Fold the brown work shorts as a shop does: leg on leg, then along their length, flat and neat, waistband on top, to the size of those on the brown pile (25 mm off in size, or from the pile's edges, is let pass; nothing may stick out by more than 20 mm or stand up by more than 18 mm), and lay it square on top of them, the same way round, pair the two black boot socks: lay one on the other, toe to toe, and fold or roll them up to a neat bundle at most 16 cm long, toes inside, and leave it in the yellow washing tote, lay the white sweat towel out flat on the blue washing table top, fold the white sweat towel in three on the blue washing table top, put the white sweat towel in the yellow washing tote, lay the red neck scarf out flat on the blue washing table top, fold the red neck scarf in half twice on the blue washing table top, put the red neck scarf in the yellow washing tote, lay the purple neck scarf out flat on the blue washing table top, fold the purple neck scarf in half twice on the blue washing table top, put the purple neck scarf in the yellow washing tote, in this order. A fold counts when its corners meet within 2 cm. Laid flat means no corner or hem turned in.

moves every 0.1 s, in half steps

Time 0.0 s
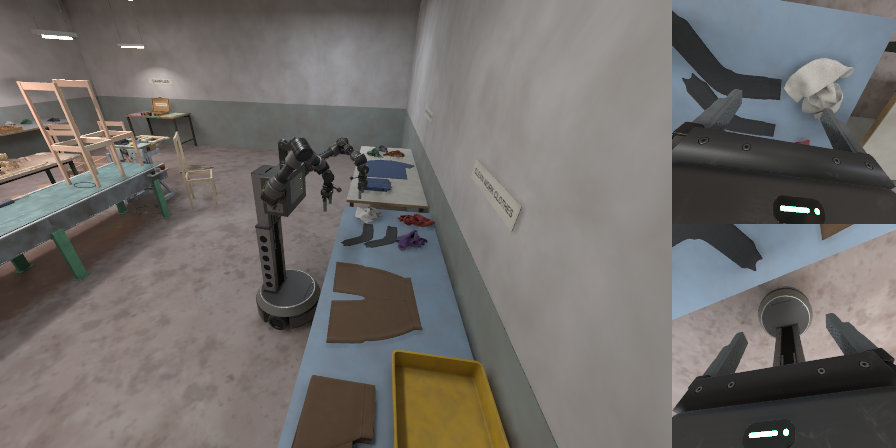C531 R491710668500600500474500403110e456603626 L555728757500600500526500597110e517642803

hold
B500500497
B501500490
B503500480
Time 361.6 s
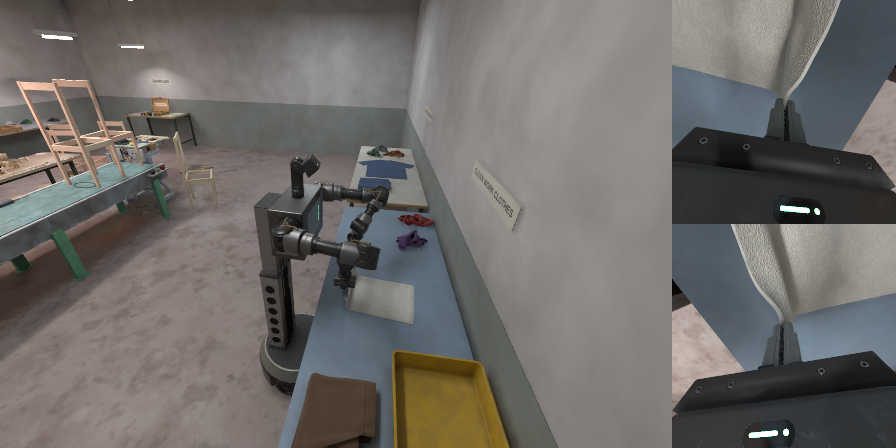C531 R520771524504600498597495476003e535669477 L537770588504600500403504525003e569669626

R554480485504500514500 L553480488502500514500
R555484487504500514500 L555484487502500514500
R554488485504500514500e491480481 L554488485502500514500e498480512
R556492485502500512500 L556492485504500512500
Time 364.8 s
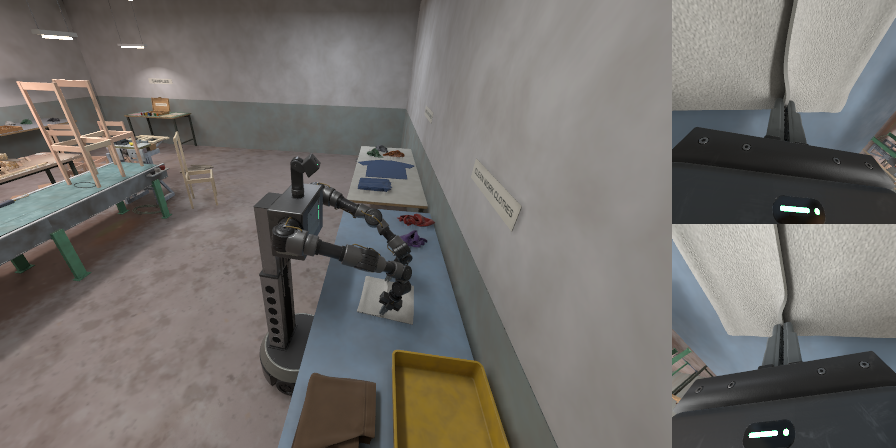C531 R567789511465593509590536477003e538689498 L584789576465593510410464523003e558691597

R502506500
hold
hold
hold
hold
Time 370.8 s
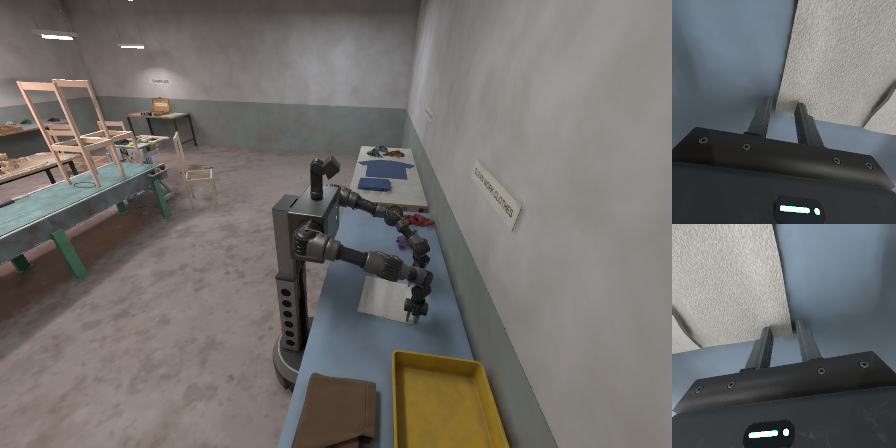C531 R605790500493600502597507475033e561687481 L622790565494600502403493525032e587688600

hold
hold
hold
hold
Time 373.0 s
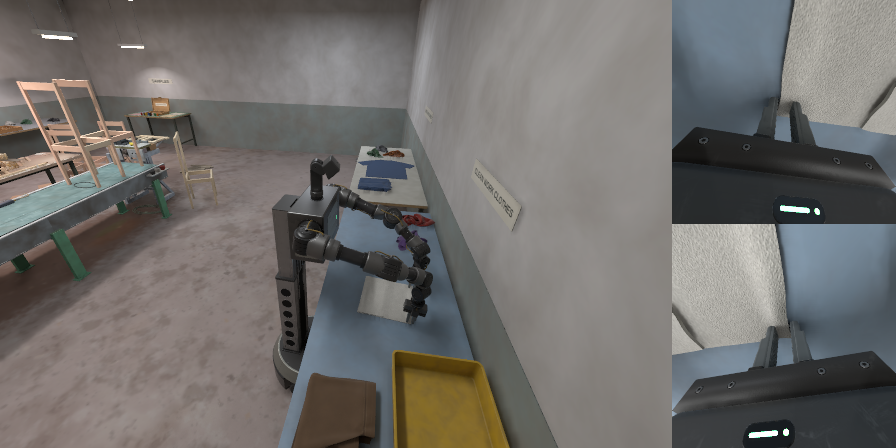C531 R604792501489599503596511475019e561688483 L621792565489599502404489525019e585691598

R492506503501500508493 L492504501503500508493
R492504503503500508500 L492504503501500508500
R492504501503500506492 L492506503501500506495
R492504501501500504500 L492504503
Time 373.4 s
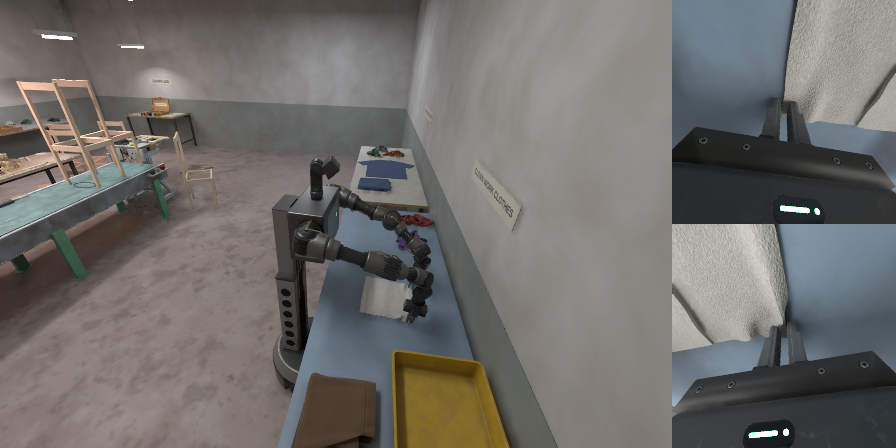C531 R602792501486599504596515475011e561689485 L619792566485599503404485525011e584692595

R494504499498500502495 L492504503502500502495
R496504499498500500495 L496504503500500502495
R498506498500500500495
L500508500500500500500
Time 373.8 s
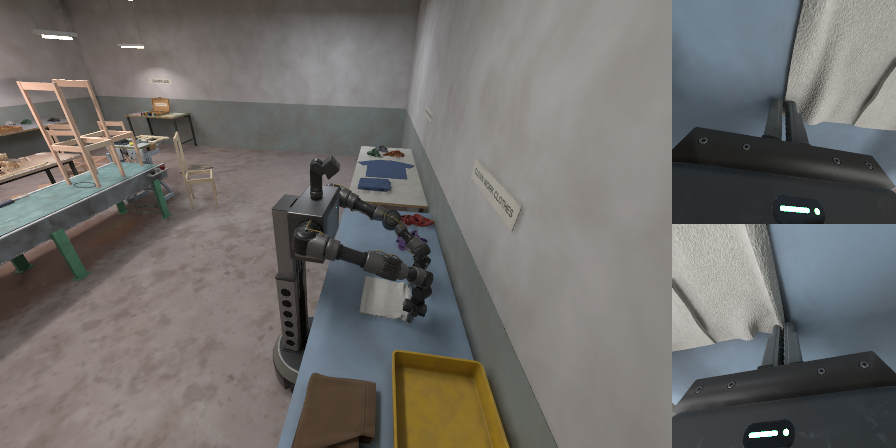C531 R602791501485599504596515475004e561689485 L619791566484599504404484524007e584692595

R500506498
L500506502
R500506498498500500490
hold
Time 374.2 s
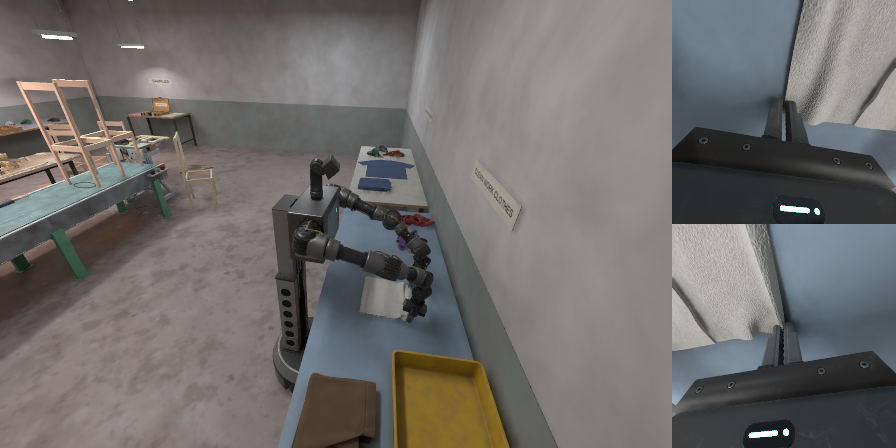C531 R602791502485599504596515475003e561689485 L619791566485599504404484524007e584692595

R500504498
hold
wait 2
R506504497500500498510 L504504499499500496505
R512500496499500494526 L510500498499500492523
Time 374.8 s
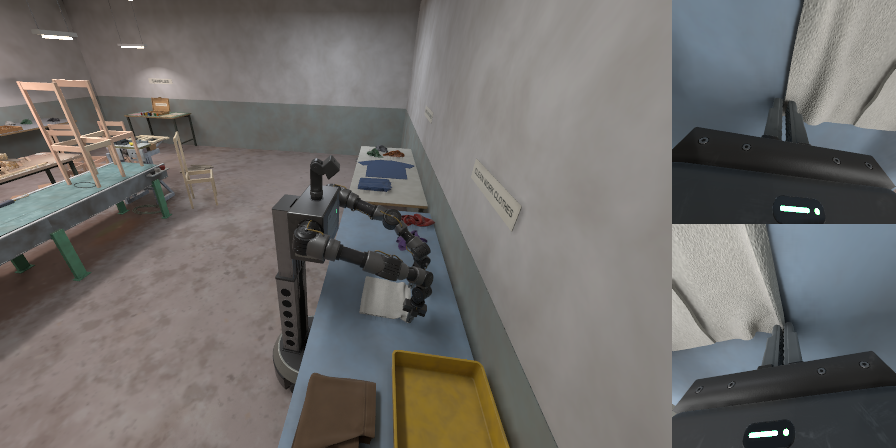C531 R602791501486599504596514476005e561689485 L619791566486599503404486524007e584691596

R517494493496500488500 L516494499498500488500
R519486493496500485522 L520488499497500484528
R515482496496500486500 L516484497496500485500
R510484498498500490500 L508486499496500490500
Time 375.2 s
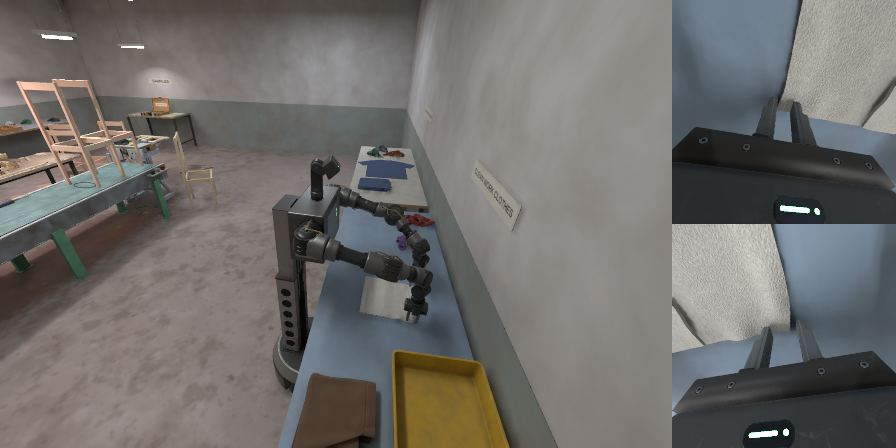C531 R606789500495600501597505475034e561686480 L622789565496600502403495525027e588687602

L502492500
L502496500500500498500
hold
hold
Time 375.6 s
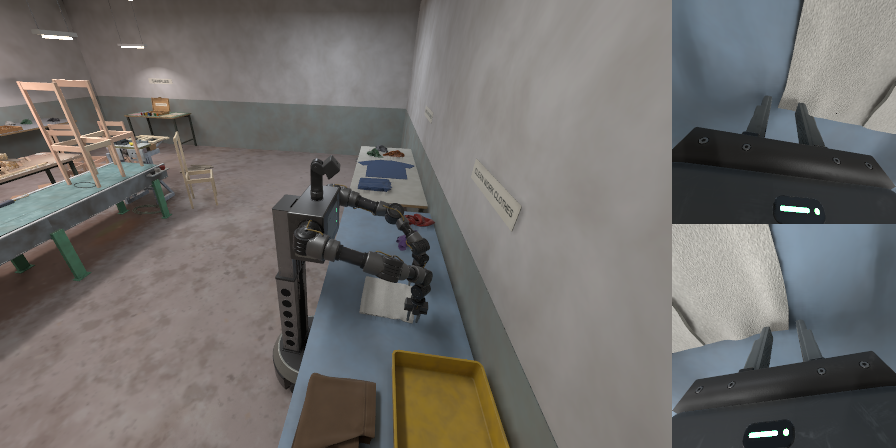C531 R606788500496600501597504475034e561685479 L622788565497600501403497525034e588686603

hold
L498500500
hold
hold
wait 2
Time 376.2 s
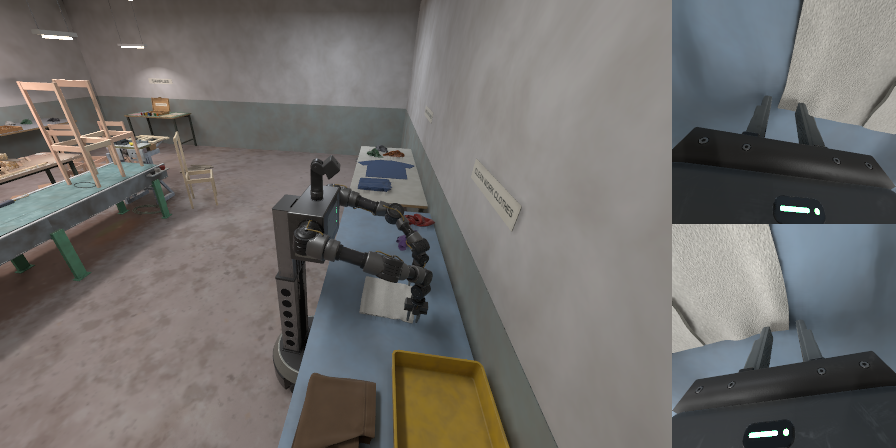C531 R606788500496600501597504475034e561685479 L622788565497600501403497525034e588686604

R498506502 L498506500
R499510504500500498500 L498512500500500498500
R497514507 L498516500
R499512506 L498514500
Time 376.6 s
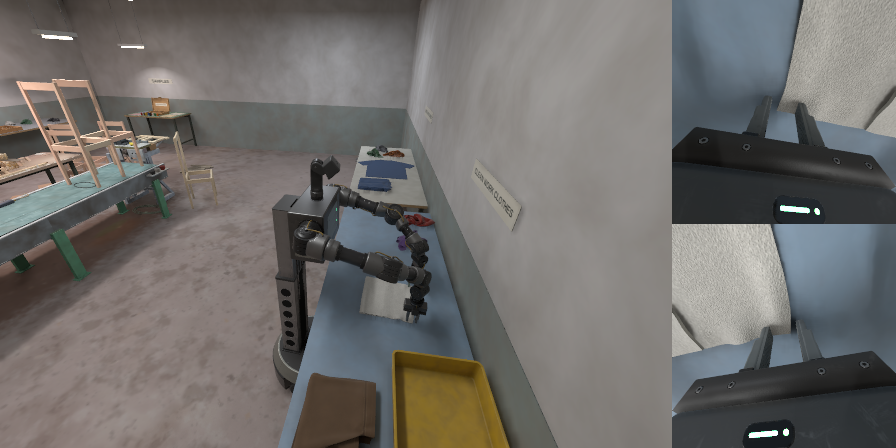C531 R605790501497600501597503475034e560686479 L622790565497600501403497525034e588687604

R499508504
R500504502
hold
R500500500
hold
L500502500
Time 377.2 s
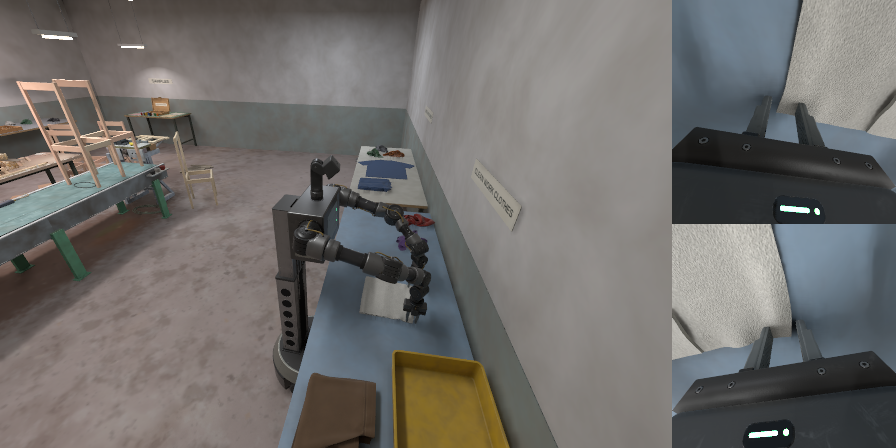C531 R605791502497600501597503475034e560687480 L622791565498600501403497525034e588688603

R500504500 L498504500
R500506500 L498508500
R498508500 L500508500
R500508500 L500508500
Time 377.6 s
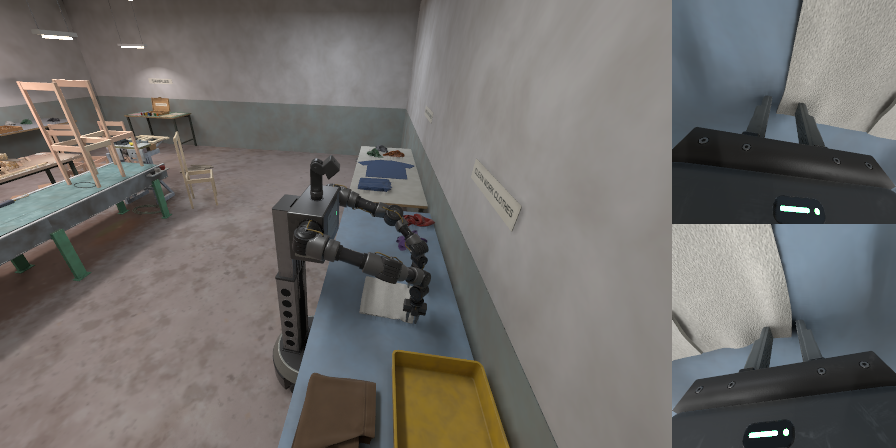C531 R605792502497600501597503475034e560688480 L622792565498600501403497525034e588689603

R500508500 L500510500
L500508500
hold
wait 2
R498508500498500498495 L498508500500500498495
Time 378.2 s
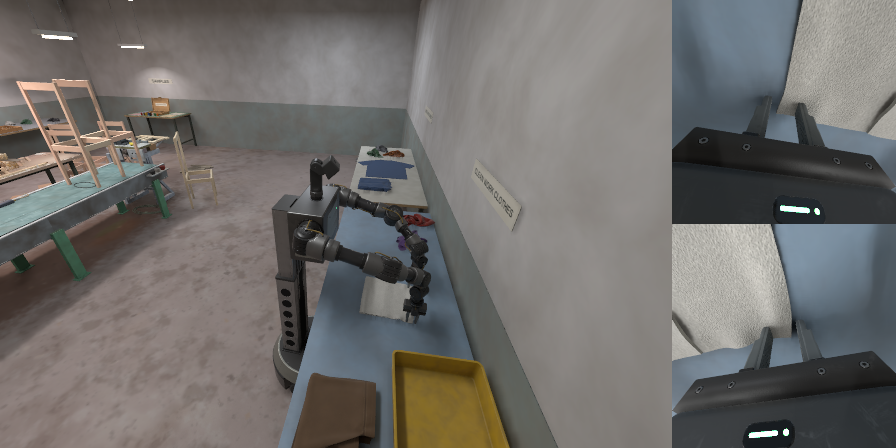C531 R605792501497600501597503475034e561688480 L622792565498600501403497525034e587689603

R496508501 L496506501
R494508501500500500491 L494506501500500500490
R492508501 L494506503
R494508501500500500495 L496508503500500500496
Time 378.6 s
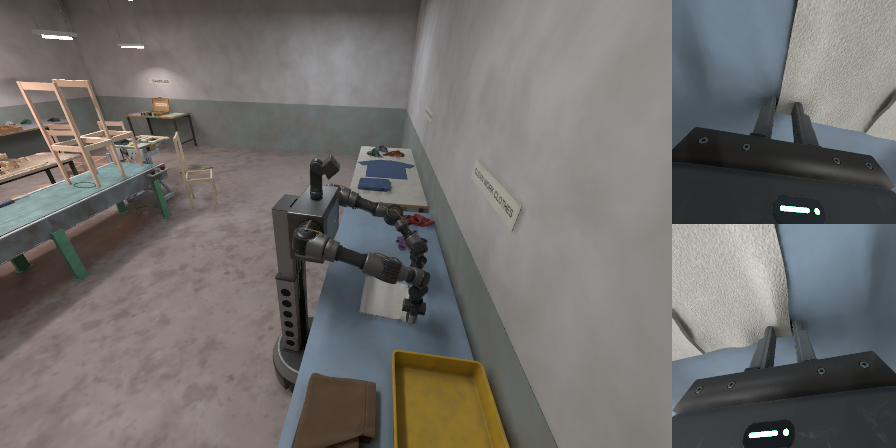C531 R604792502497600501597503475021e560688479 L620792566498600501403498524021e588689604

R494506501 L494506501
R494508501500500500494 L494508501500502500494
R492508501 L492508503
R492506501500500500495 L492506503500500500493
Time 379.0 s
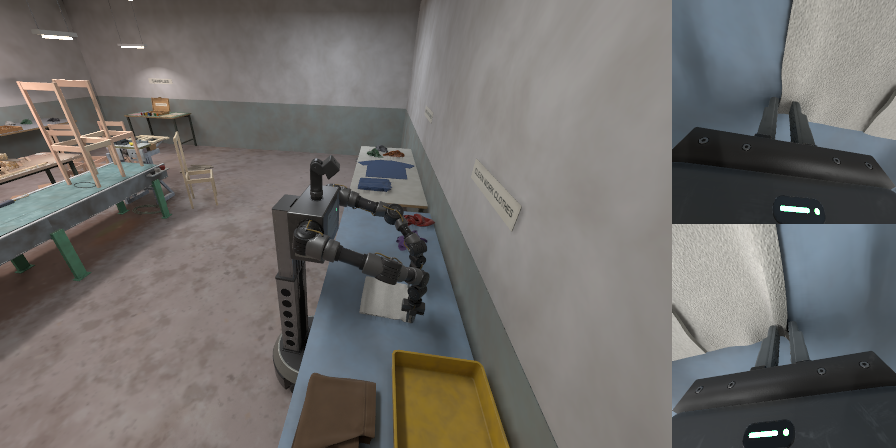C531 R603792502498600501597503475011e560687478 L620792566498600501403498525014e589688605

R492506503 L492506501
R494508503500500500497 L492508501500500500495
R492508503 L492508501
R494506501 L492508503
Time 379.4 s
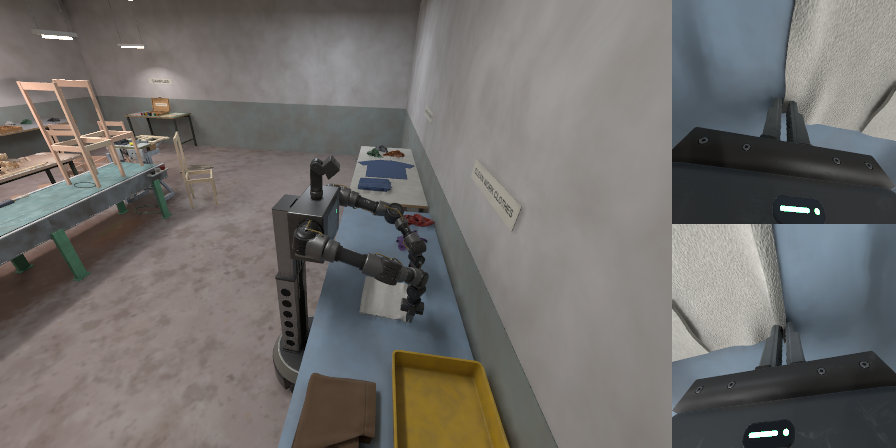C531 R602792502498600501597502475007e560687477 L619791566499600500403499525009e589688607

hold
R498508500 L496508501
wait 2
R498506500 L498506500
hold
R498508500 L496508501
hold
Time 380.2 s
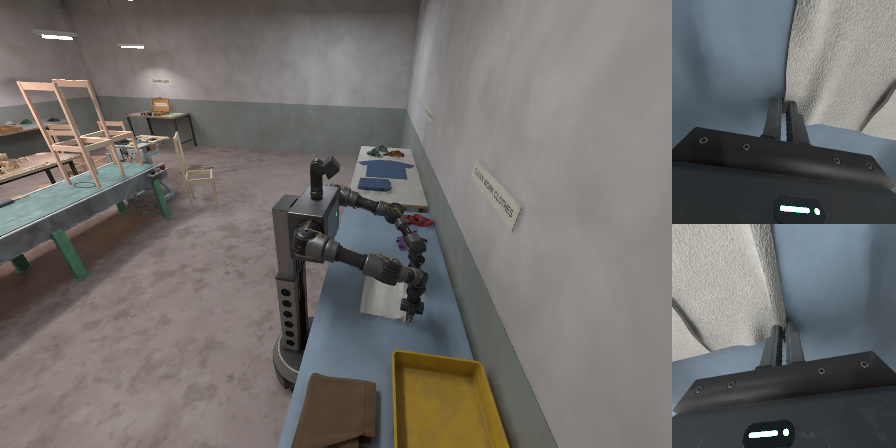C531 R602792502498600501597502475007e560687477 L618791566499600501403499525009e589687607

hold
R498506500
hold
R498508500
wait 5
R498506500 L498506500
hold
L498508500
R498508500
hold
hold
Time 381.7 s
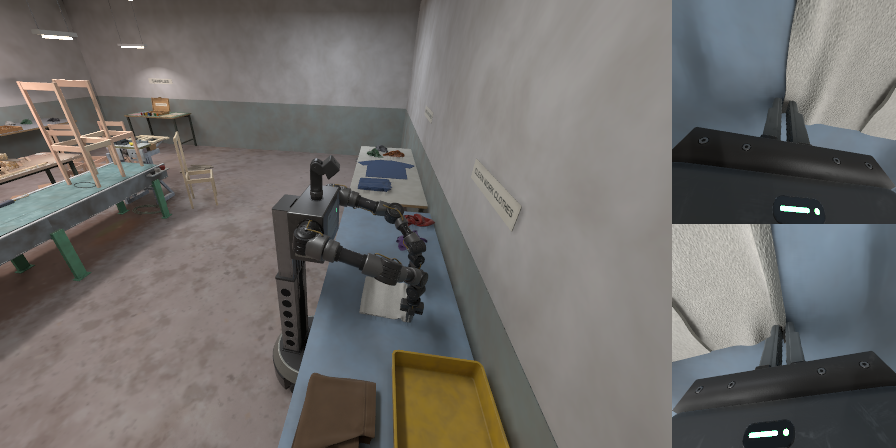C531 R602791502498600501597502475007e560687477 L618791566499600500403498525009e589688607

hold
R498506500
hold
hold
R498508500
hold
hold
hold
hold
hold
hold
L498506500
hold
L498508500
R498506500
hold
hold
hold
R500508498
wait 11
R502506498 L500506500
R504504497498500500516 L502504498500500502515
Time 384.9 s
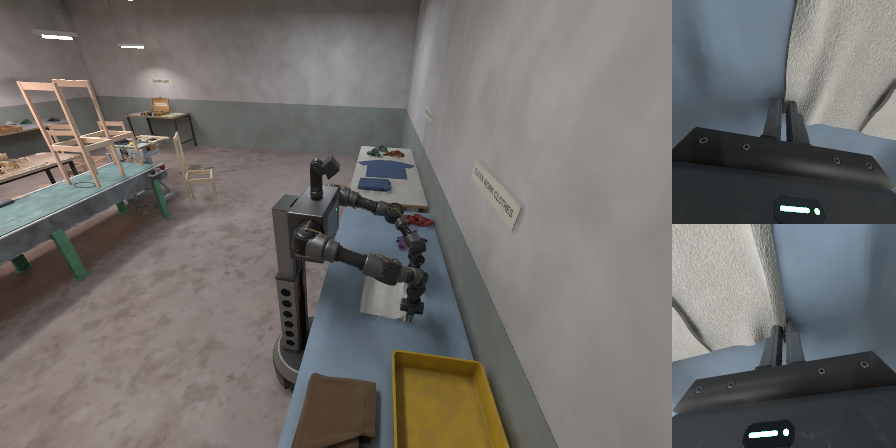C531 R602791502498600501597502475007e560687477 L618791566498600500403498525009e589688607

R508498497 L506498497
R510492496500500498530 L508492497500500500529
R502482500499500496500 L504482499500500498500
R494474501499500496517 L494474501499500496511
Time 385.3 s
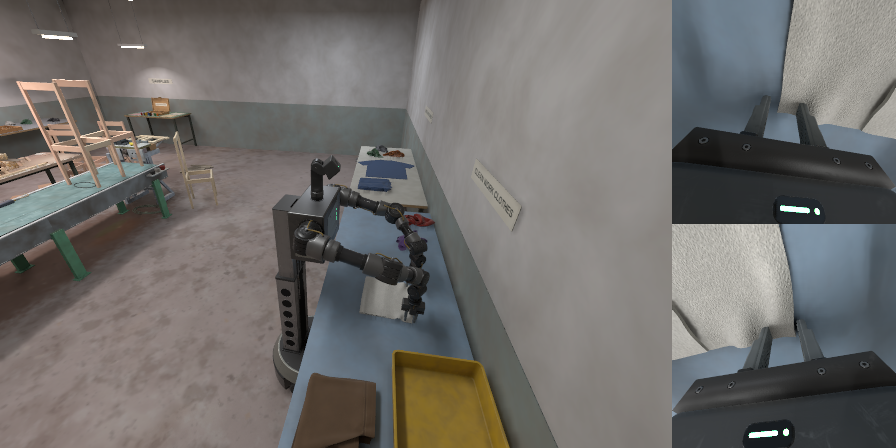C531 R603790502499600500597501475037e560686476 L620790566498600501403498525037e589686607

R486478504 L486478504
R483488505 L483488505
R486498504 L486498504
R492500501 L492500501
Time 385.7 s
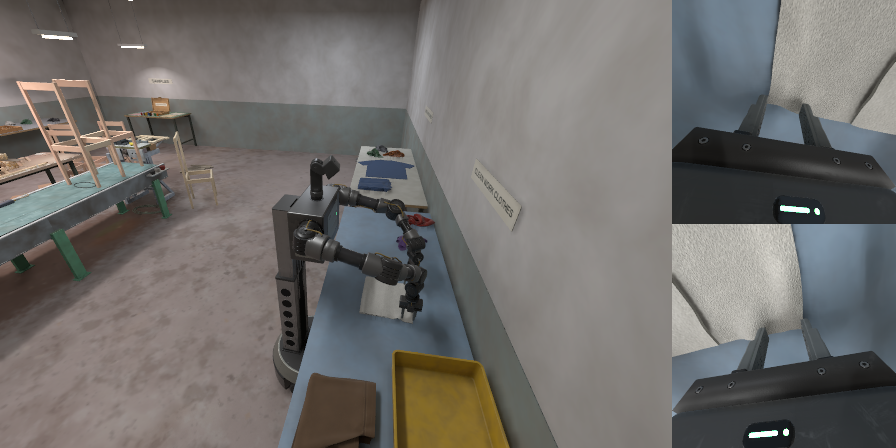C531 R600787503500600500597500475046e559683473 L617787567500600500403500525046e591683611

L496500501
R498500500500500500503 L498500500500500500503
hold
hold
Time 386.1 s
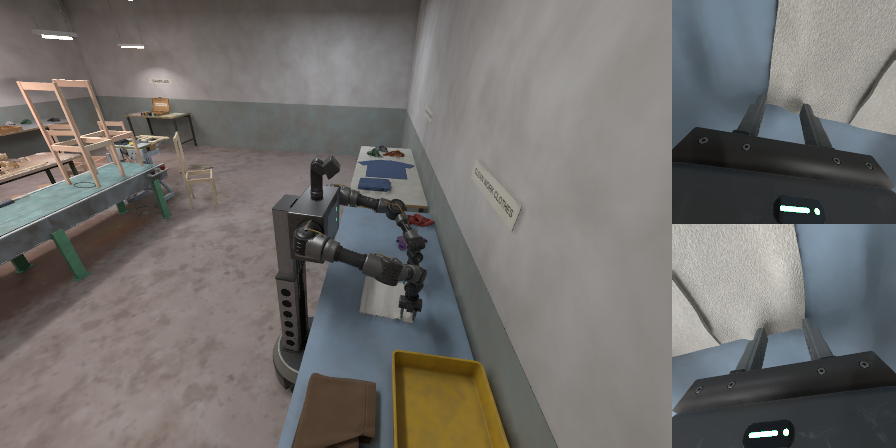C531 R600787503500600500597500475049e559683473 L616787567500600500403500525049e591683611

hold
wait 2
R498502500 L498502500
R498508500500500500497 L496508499500500500497
R498514500 L493514497
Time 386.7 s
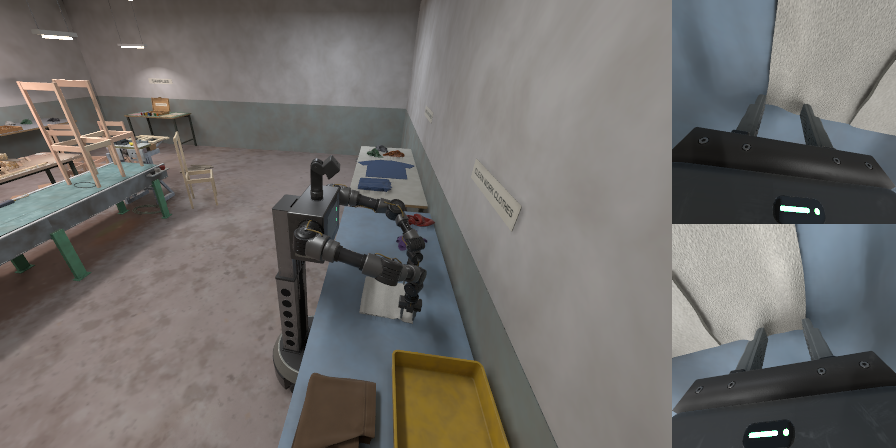C531 R600787503500600500597500475049e559684473 L616787567500600500403500525049e591684611

R498518500 L491518497
R498516500 L494516499
R498512502 L496512499
L498506498
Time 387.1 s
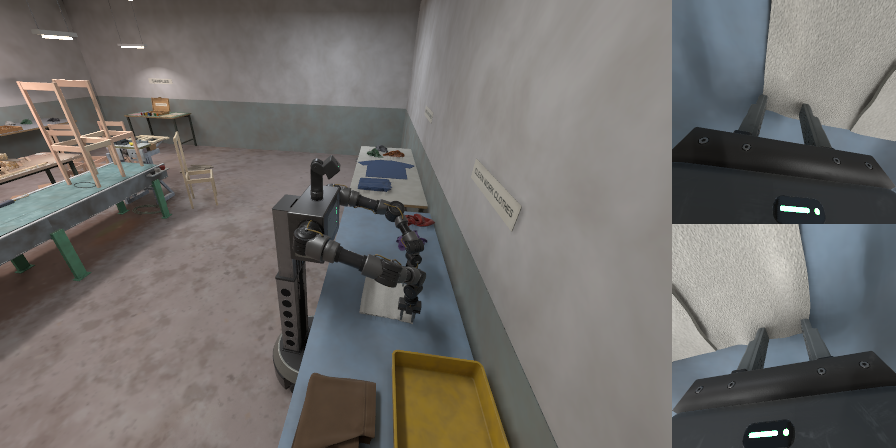C531 R600791503500600500597500475046e559686473 L615791566500600500403499525046e590686610

hold
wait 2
R500502498 L500502500
R500506500 L500506500
R500508500 L500508500
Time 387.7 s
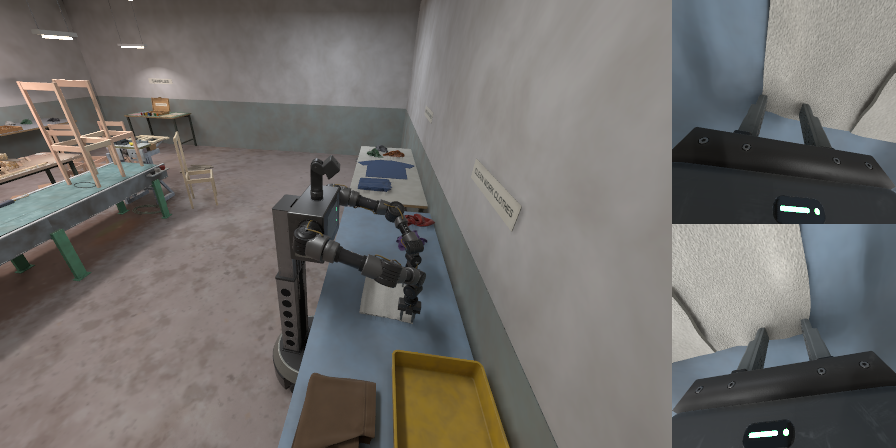C531 R600791503500600500597500475046e559687474 L615791566500600500403500525046e590687610

R500508500 L500508500
hold
L500508500
R500508500
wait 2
R498508500500500500495 L498508500500500500495
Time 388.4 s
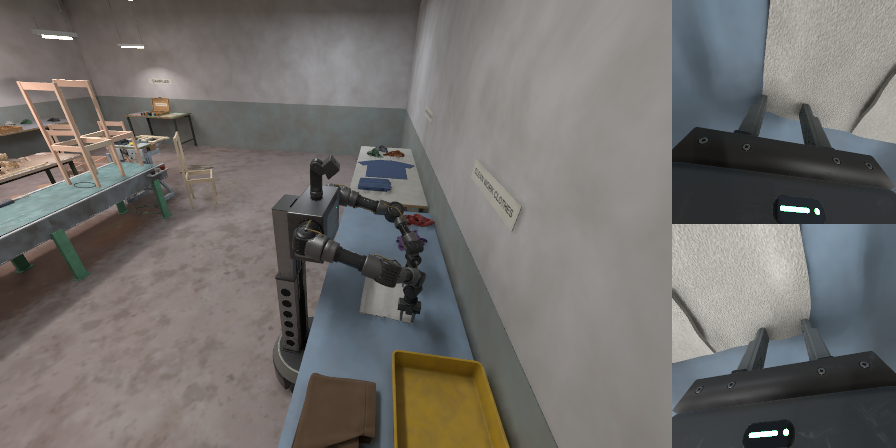C531 R600791503500600500597500475046e559687474 L615791566500600500403500525046e590687610

R496508501 L496508501
R494506501500500500490 L494508501500500502490
R492506501 L492508501
R494508501500500500495 L492506501500500500495
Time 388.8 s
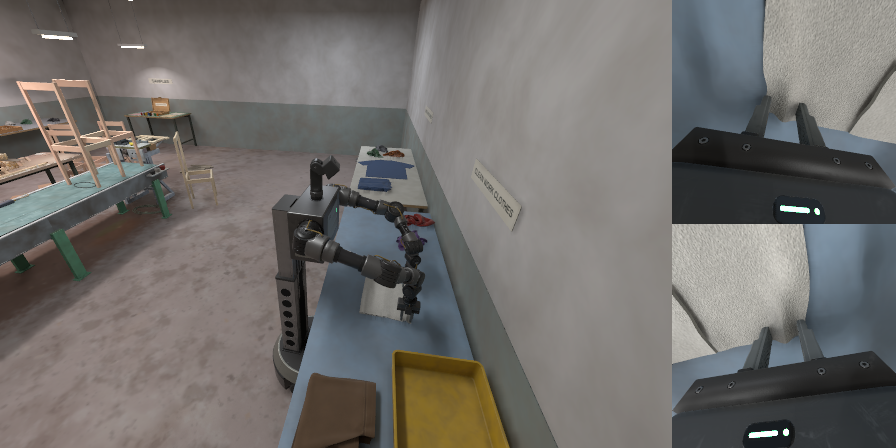C531 R599791503500600500597500475032e558687473 L614791566499600500403499525032e590687610

R492508501 L492506503
R492506501498498502494 L492508503500500500495
R490506502 L492508503
R492508501500500500495 L492506503500500502495
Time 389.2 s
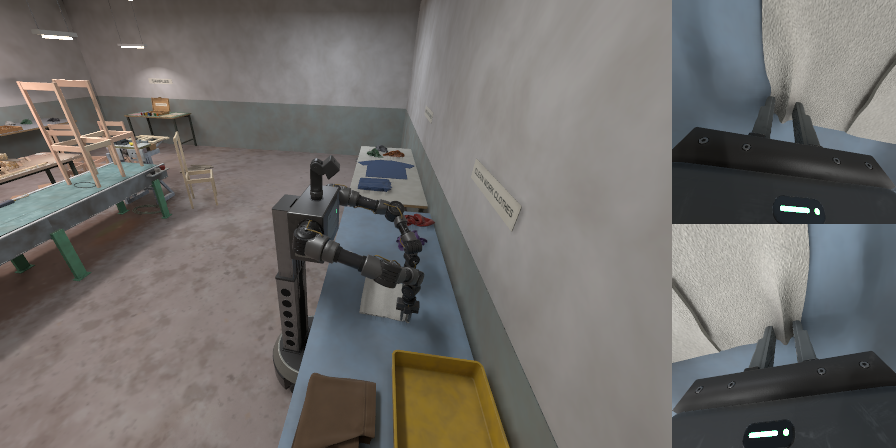C531 R597791504500600500597500476021e558687473 L612791567500600500403500525021e590687611

R492508501500500500500 L492506503
R492506501500500502495 L492508503500500500495
R490506502 L492508503
R492508501500500500495 L492506503502500502495
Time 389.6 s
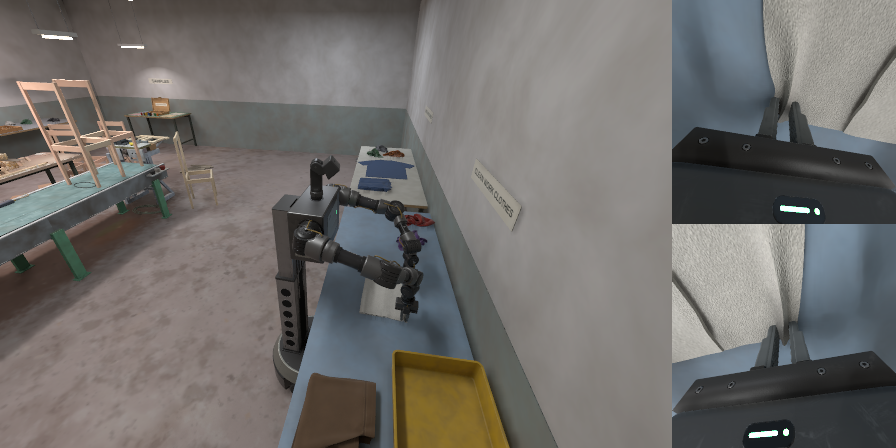C531 R596791504500600500597500475011e558687472 L611791567500600500403500525012e591687612

R492508501 L492506503502500502500
R492506501500500500497 L492508503500500500496
R492506501
R494508501 L496506503
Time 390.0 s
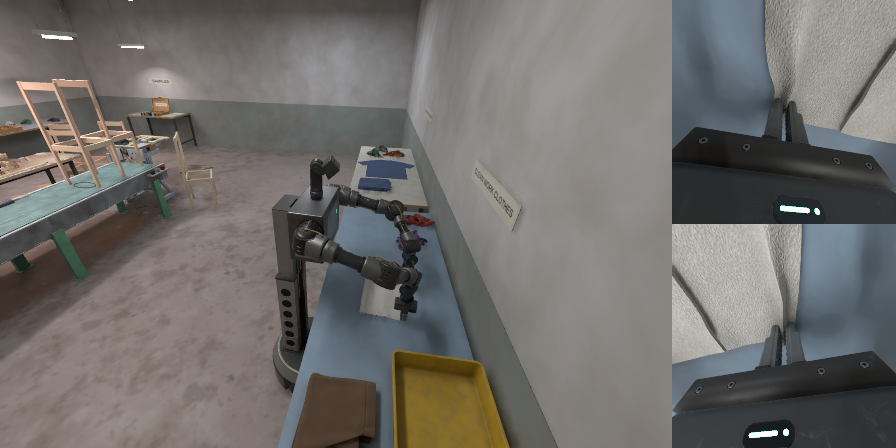C531 R595791504501600500597499475008e558687471 L610791567500600500403500525007e591686613

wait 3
R496506501 L498508502
hold
hold
R498508500
hold
hold
R498506500
hold
hold
R498508500 L496506501
